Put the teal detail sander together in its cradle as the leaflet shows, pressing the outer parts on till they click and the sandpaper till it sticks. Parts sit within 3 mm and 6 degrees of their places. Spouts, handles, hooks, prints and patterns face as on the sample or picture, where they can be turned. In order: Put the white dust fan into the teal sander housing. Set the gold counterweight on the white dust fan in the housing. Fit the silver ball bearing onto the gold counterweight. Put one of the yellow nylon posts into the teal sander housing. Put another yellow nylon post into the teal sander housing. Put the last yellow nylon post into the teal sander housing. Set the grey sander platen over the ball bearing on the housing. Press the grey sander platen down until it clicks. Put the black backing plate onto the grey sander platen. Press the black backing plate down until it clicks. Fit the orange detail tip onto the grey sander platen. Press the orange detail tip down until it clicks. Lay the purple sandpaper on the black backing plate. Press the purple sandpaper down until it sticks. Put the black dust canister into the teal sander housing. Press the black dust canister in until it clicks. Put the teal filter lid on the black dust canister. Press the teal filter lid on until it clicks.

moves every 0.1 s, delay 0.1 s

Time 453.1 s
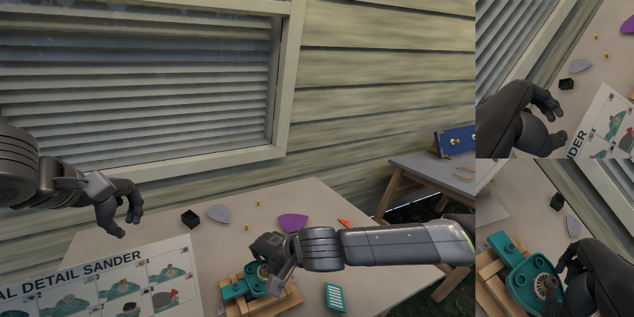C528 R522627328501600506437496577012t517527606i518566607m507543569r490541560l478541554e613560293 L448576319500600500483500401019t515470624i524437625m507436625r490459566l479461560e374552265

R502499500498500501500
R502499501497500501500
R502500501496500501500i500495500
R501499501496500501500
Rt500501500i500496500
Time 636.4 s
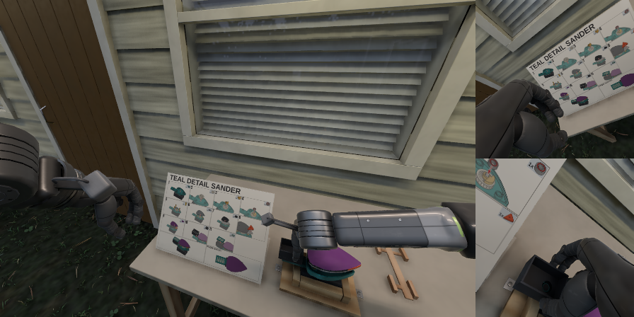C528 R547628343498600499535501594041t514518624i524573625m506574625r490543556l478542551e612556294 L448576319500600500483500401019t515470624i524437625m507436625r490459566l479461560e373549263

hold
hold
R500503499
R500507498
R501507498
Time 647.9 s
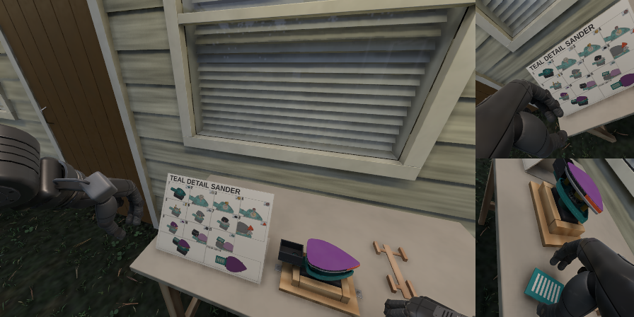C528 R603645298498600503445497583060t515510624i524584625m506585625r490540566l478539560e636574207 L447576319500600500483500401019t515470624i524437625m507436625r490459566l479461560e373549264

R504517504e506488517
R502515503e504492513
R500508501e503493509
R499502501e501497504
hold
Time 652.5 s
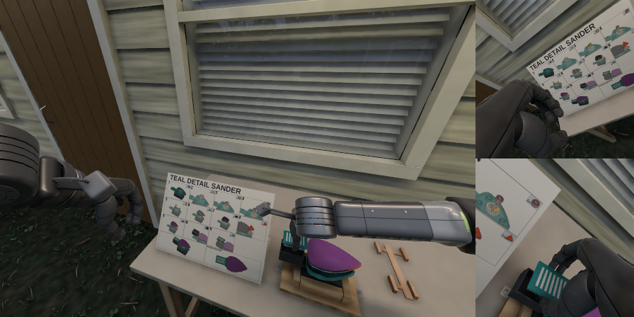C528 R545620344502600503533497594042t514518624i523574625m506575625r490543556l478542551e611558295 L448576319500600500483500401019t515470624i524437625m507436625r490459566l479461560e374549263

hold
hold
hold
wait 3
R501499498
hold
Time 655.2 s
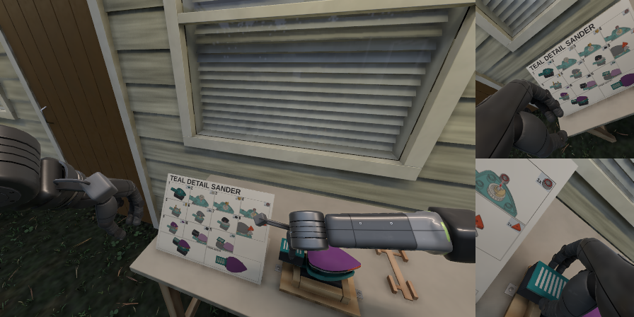C528 R545626344501600503535497594045t514516624i523576626m506576626r490543556l478542551e610561296 L448577319500600500483500401019t515470624i524437625m507436625r490459566l479461560e373549263

Rt500497500i500503500m500503500
Rt500494500i500507500m500507500r500498504l500500502
Rl500499503
Rm500504500r500498507l501498506
Rt501499500i500501500m500501500
Rr500499504l500500503
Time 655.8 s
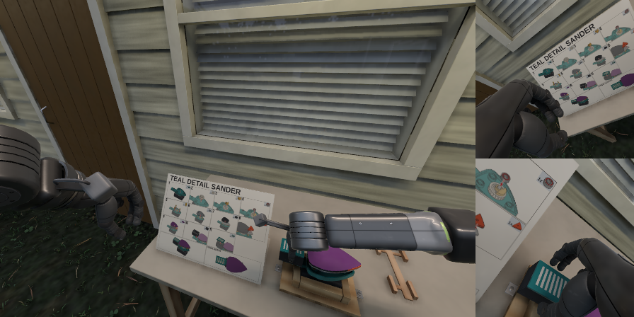C528 R545626344501600503535497594058t514510624i524583625m506583625r490541560l478540554e610561296 L448576319500600500483500401019t515470624i524437625m507436625r490459566l479461560e373549263

R501495500r500500502l500500502
R501489499r500500502l500500502
R499487494r500500502
R495490486
R493494482e497495502
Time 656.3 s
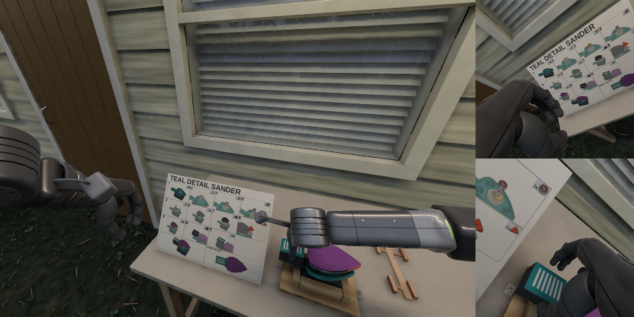C528 R545623343501600503535497594059t515510624i524583625m506584625r490540565l478540559e610560296 L448576319500600500483500401019t515470624i524437625m507436625r490459566l479461560e373549263

R493497481e498496502
R496499486e497498502
R498500493
R500500498
hold
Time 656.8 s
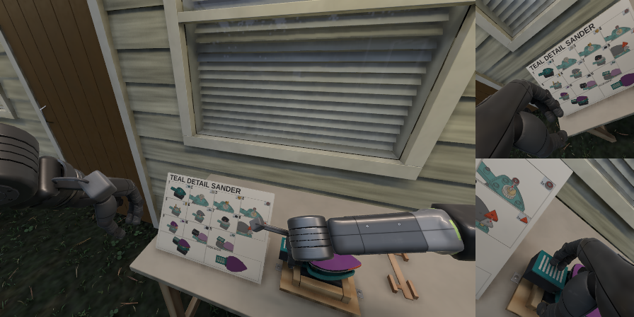C528 R542621336501600503535497594059t515510624i524583625m506584625r490540566l478540559e609558297 L448576319500600500483500401019t515470624i524437625m507436625r490459566l479461560e374549263

hold
R503502498498500501500
R505505496497500501500
R505508496
R504510497
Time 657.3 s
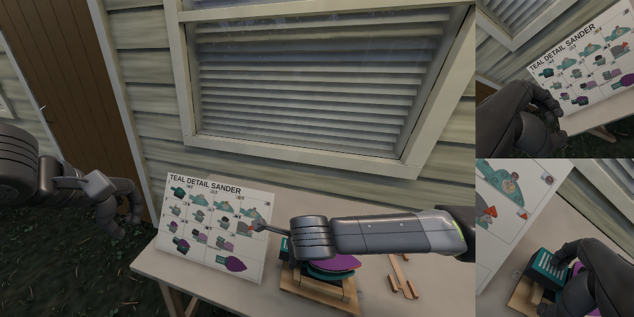C528 R543622335500600501535499594059t515510624i524583625m506583625r490540566l478540559e610559296 L448576319500600500483500401019t515470624i524437625m507436625r490459566l479461560e374549263

R504513496
R505517495
R505521495
R507524495
R507523495
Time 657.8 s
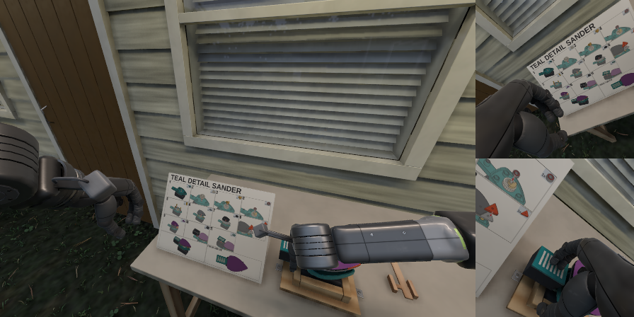C528 R544624336500600506534494594059t515510624i525584625m507584624r490540566l478540559e612561296 L448576319500600500483500401019t515470624i524437625m507436625r490459566l479461560e374549264

R507521495
R505513497m498499503
R503504500i498498501
R501495501m497498503e496492502
R500489501
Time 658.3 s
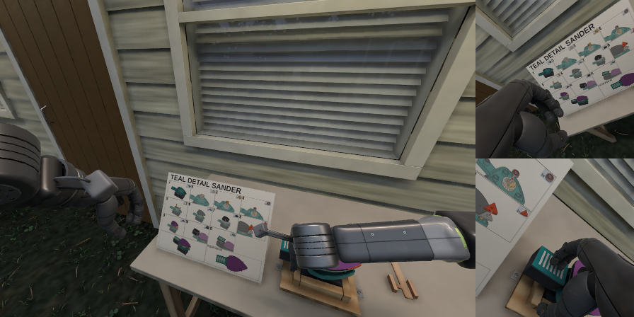C528 R543623335501600504534496594059t515510624i524584626m507583625r490540566l478540559e611560296 L448576319500600500483500401019t515470624i524437625m507436625r490459566l479461560e374549264

R499489500497501501500
R499493499i501500499m501500499
hold
Ri501501500
hold
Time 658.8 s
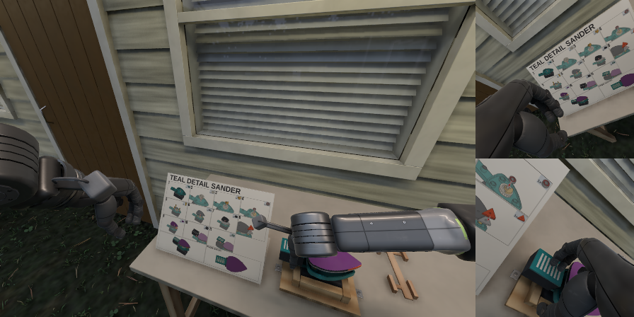C528 R543620335500600500535499594058t515510624i524583625m506583626r490540566l478540559e610558296 L448576319500600500483500401019t515470624i524437625m507436625r490459566l479461560e374549263

R501495500t500495500i500505500m501506499
R501485499t500490500i500510500m500511500
R504474496t500490500i500510500m500510500
R508466490m500506500
R513463484e514481484 Le500500500
R518465478e518481479
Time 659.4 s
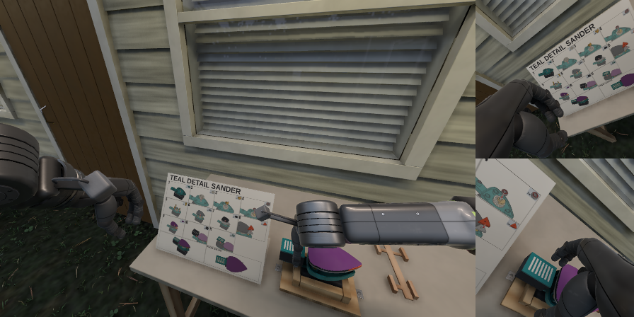C528 R544611333500600500535500594079t515500624i524594626m506593626r490540566l478540559e613554293 L448576319500600500483500401019t515470624i524437625m507436625r490459566l479461560e373549263

R518472477
R516479481
R510487488
R504494495
hold
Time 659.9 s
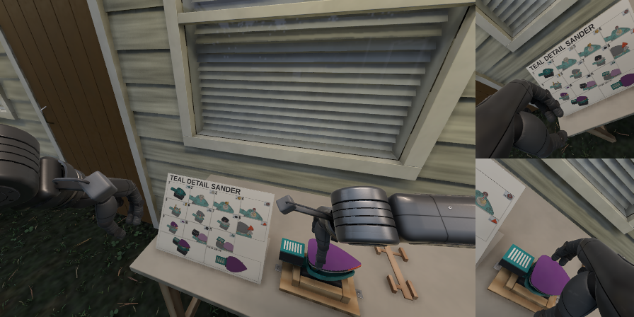C528 R552598324500600501535499594080t515499624i524594626m506594625r490540566l478540559e620548284 L447576319500600500483500401019t515470624i524437625m507436625r490459566l479461560e373549263

R500500500
hold
hold
hold
hold
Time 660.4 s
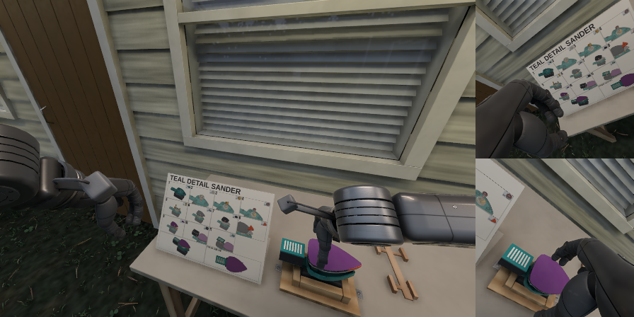C528 R552598324500600500535500594080t515499624i524594626m506594625r490540566l478540559e621548284 L448576319500600500483500401019t515470624i524437625m507436625r490459566l479461560e373549263

hold
hold
hold
hold
hold
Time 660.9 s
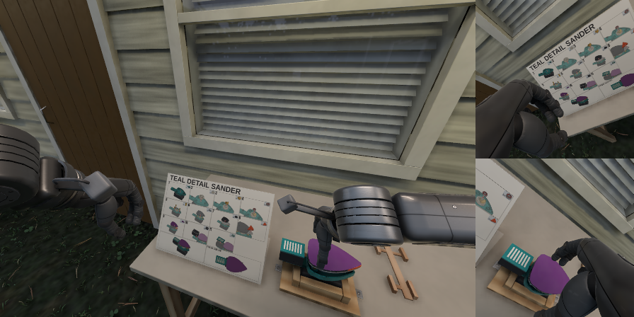C528 R552598324500600500535500594080t515499624i524594626m506594625r490540566l478540559e621548284 L448576319500600500483500401019t515470624i524437625m507436625r490459566l479461560e373549263

done
